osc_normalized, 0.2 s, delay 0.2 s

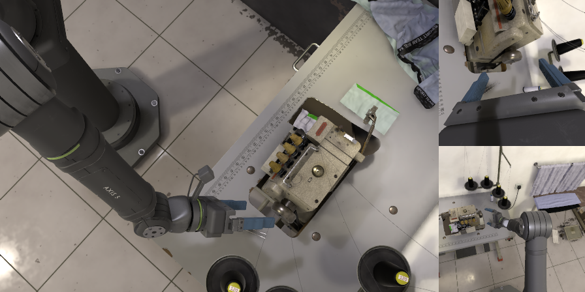R 531 443 789, 18 89 -42, 41 32 85, 110. Camera 544 364 1645, -20 5 -98, 22 97 0

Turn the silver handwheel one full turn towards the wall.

[0.000, -0.003, 0.001, 0.000, 0.000, 0.000, -1.00]
